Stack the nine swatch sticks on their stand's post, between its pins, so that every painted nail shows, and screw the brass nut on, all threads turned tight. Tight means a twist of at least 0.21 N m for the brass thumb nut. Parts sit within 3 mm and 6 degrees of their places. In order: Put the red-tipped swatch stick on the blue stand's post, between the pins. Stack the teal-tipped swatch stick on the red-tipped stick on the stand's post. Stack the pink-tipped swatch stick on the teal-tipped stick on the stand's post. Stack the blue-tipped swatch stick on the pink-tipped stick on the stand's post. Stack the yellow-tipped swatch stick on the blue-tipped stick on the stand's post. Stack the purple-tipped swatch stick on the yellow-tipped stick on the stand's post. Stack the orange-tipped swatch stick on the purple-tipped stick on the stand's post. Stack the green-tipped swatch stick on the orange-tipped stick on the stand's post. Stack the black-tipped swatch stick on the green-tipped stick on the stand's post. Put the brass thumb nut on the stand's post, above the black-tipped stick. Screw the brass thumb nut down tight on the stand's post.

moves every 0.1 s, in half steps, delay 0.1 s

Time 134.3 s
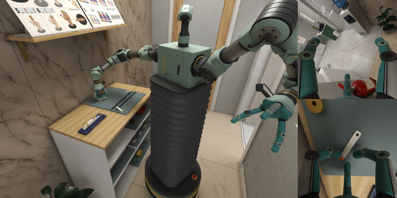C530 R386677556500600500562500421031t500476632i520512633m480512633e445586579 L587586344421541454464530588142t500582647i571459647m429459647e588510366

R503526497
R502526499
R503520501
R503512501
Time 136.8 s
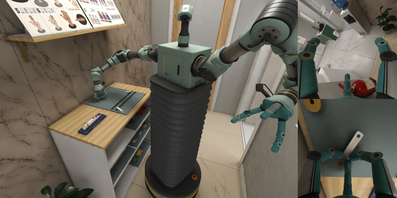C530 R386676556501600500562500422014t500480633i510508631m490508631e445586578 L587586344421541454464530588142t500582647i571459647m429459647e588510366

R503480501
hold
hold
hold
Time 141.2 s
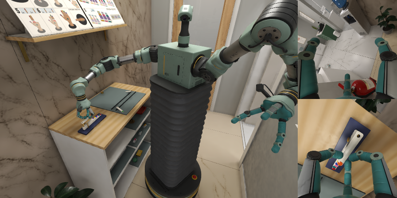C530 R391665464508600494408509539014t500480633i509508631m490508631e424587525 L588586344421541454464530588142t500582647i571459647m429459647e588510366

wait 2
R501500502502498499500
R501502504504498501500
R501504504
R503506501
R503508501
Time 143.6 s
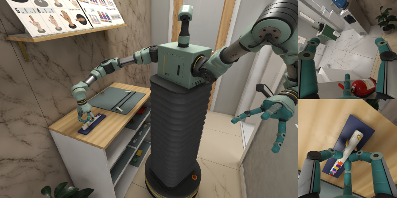C530 R391673464508600496408508539013t500480633i509507630m490508631e425591521 L588586344421541454464530588142t500582647i571459647m429459647e588510366

Rt500497500i510503502m491503502
Rt500496500i511504502m490504502
Ri508504501
hold
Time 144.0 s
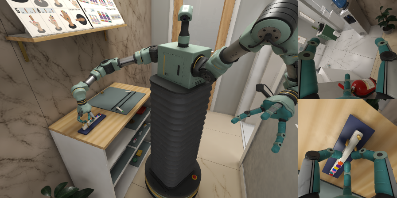C530 R391673464508600496408508539029t500477633i519511632m481511633e425591521 L588586344421541454464530588142t500582647i571459647m429459647e588510366

hold
hold
R503492503501500502500
R506484504498502505500
R513474512496512512500
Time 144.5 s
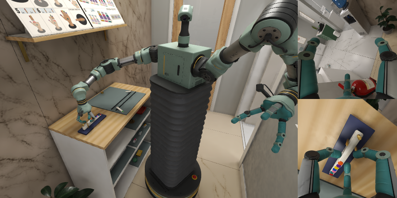C530 R391672464507600496408508539032t500476633i521512633m480512633e425590522 L587587343421541454464530588142t500582647i571459647m429459647e588510366

R527464527492526524500
R547464543488546532500
R567472557483564536500
R579482567480576533500e531512621
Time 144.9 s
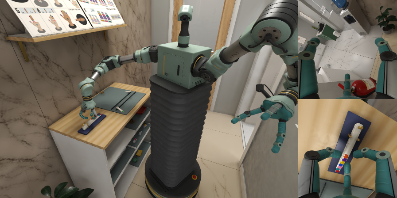C530 R397667470488599491419496559032t500476633i521512633m480512633e426588539 L588586344421541454464530588142t500582647i571459647m429459647e588510366

R591488576476588528500
R597494582474596522500
R606500587476606511500
R610504592478610497500
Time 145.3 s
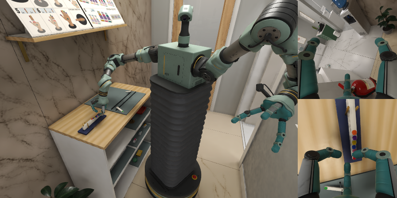C530 R415666486468594491470499595032t500476633i521512633m480512633e433591557 L588586344421541454464530588142t500582647i571459647m429459647e588510366

R608510595483614483500
R607514597490616472500
R603518592494612470500
R597520586497602474500
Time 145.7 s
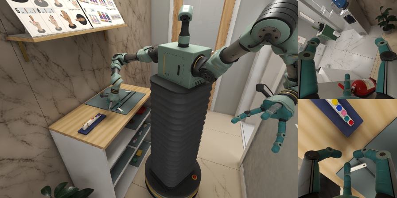C530 R433669502480598502536505593032t500476633i521512633m480512633e439592567 L588586344421541454464530588142t500582647i571459647m429459647e588510366

R576524568496582484500
R556526550497560492500
R532524529499534498500
R517520513500516500500
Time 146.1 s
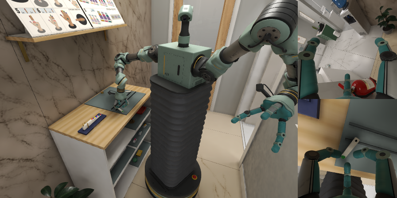C530 R442673510486599506564504576032t500476633i521512633m480512633e442593573 L588586344421541454464530588142t500582647i571459647m429459647e588510366

R506514504
R503510501
hold
hold
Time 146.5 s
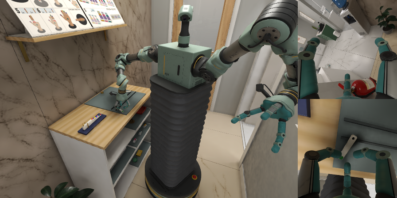C530 R443675511486599507566504575032t500476633i521512633m480512633e443594573 L587586344421541454464530588142t500582647i571459647m429459647e588510366

hold
R498508501501500502500e492498488
R494518500504500505500e484498480
R492524501e486502479
R492524503e490502484
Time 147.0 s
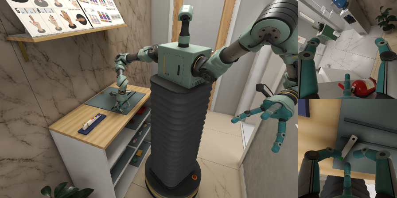C530 R442677510485598508566504575032t500476633i521512633m480512633e441594570 L588586344421541454464530588142t500582647i571459647m429459647e588510366

R498520505
R499514504
hold
hold
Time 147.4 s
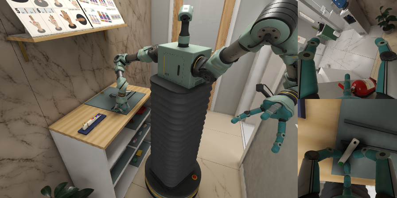C530 R441681511484598509566504575032t500476633i521512633m480512633e441595569 L587586344421541454464530588142t500582647i571459647m429459647e588510366

hold
Rt500505500i496498500m504498500
Rt500506500m505497500
Ri496497500
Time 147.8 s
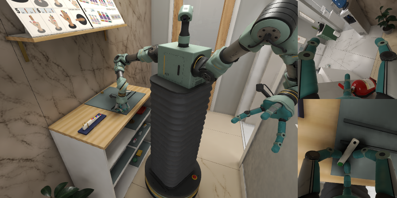C530 R441681511484598509566504575026t500480633i518511633m482510633e441595569 L588586344421541454464530588142t500582647i571459647m429459647e588510366

Rt500504500i496497500m505497500
Rt500499500i496497500m505497500
Ri495497499m505497499
Ri495497499m505496499
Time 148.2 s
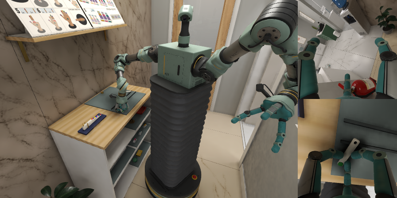C530 R441681511484598509566504575018t500480633i514508633m487508633e441595569 L588586344421541454464530588142t500582647i571459647m429459647e588510366

Ri495497499m505496499
Ri501500500m505497499
Rm505497499
Rm505496499
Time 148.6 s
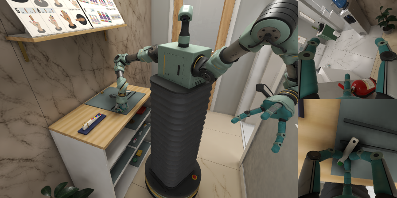C530 R441681511484598509566504575016t500479633i513507633m490507634e441595569 L588586344421541454464530588142t500582647i571459647m429459647e588510366

Rm505496499
Rm505495499
Rt500504498i497498498m503497496
Rt500505497i495497497m504496495
R499496503
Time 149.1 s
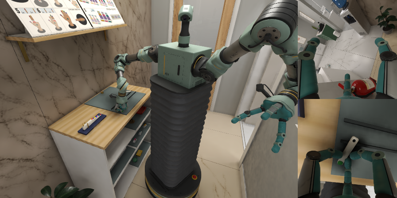C530 R441681511484598509566504575014t500479633i513507632m493506633e441595569 L588586344421541454464530588142t500582647i571459647m429459647e588510366

R501488502t500505498
R501478502
R503468501
R503464501
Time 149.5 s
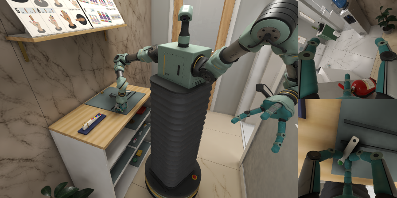C530 R441679511484598509566504575011t500480634i510507630m495505632e441593570 L587586344421541454464530588142t500582647i571459647m429459647e588510366

R501466502
R501472502
R501482502
hold
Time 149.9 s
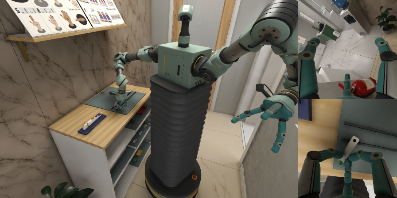C530 R441674511484598509566504575011t500480634i510507630m495505632e441591571 L588586344421541454464530588142t500582647i571459647m429459647e588510366

hold
hold
R497490497500494500500
R487484488500486500500
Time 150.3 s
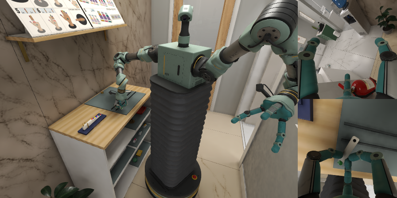C530 R441673511484598509566504575011t500480634i510507630m495505632e440591571 L587586344421541454464530588142t500582647i571459647m429459647e588510366

R467476467501464502500
R442472446502440506500
R419470423504412516500
R400470406505392526500
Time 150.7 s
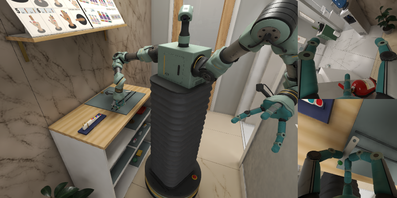C530 R433669503479598504540505592011t500480634i510507630m495505632e438590567 L588586344421541454464530588142t500582647i571459647m429459647e588510366

R390472395506380528500
R387474394509378520500
R389480398513384506500e462474431
R395484404515390495500e460470419
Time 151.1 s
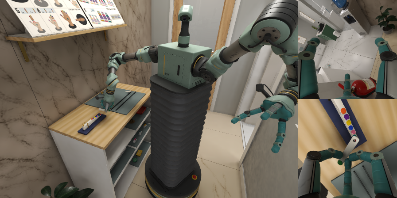C530 R413665484470595490470501595010t500480634i510507630m495505631e432588557 L587586344421541454464530588142t500582647i571459647m429459647e588510366

R402488412516400486500e461470410
R413492423513410478500
R422494430512420474500
R432496440512430468500
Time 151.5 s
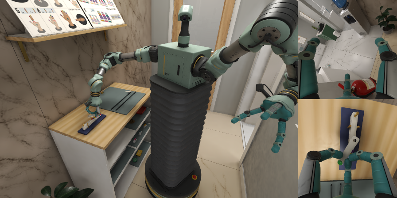C530 R396664468491599487421501561010t500480634i510507630m495505631e426584541 L587586344421541454464530588142t500582647i571459647m429459647e588510366

R443496448511440466500
R458498460507454468500
R477500477505472477500
R490502491502486489500
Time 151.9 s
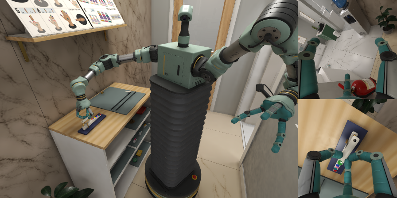C530 R390665462511599492410513541010t500480634i510507630m495505631e424584521 L587587343421541454464530588142t500582647i571459647m429459647e588510366

hold
R501502504
hold
hold
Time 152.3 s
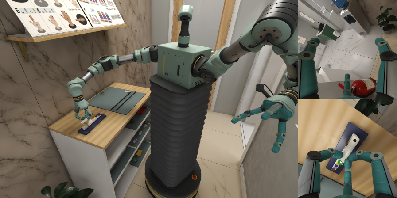C530 R390665461512599493409514539010t500480634i510507630m495505631e424584519 L588586344421541454464530588142t500582647i571459647m429459647e588510366

R501500502500500500500
hold
hold
hold
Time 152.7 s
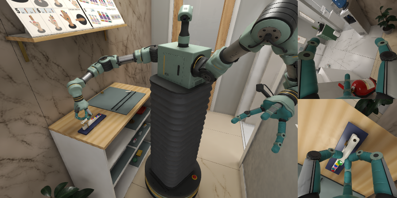C530 R390666461512599493409514539010t500480634i510507630m495505631e424584518 L587587343421541454464530588142t500582647i571459647m429459647e588510366

hold
R504500505
R504502505
R504504505499498498500
hold
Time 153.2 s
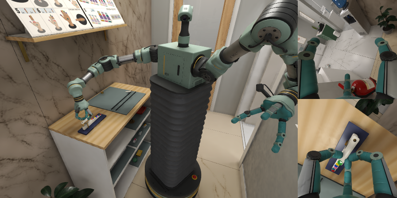C530 R390666462513599493409515538010t500480634i510507630m495505631e424585519 L588586344421541454464530588142t500582647i571459647m429459647e588510366

R503502503
R503504503
R503506503
R501506502
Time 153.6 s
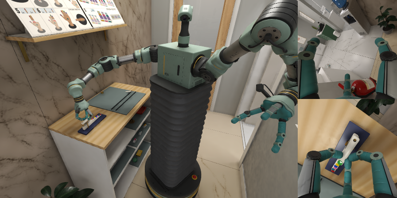C530 R390667462513599493409515538010t500480634i509507630m495505631e424585519 L588587344421541454464530588142t500582647i571459647m429459647e588510366

R501504502
hold
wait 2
R503502503501502502500
R503508503503502501500
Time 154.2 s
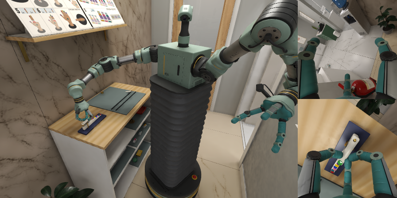C530 R390668462513599493409515538010t500480634i509507630m495505631e424586518 L588586344421541454464530588142t500582647i571459647m429459647e588510366

R503516503
R501520502
R501518502
R503512501
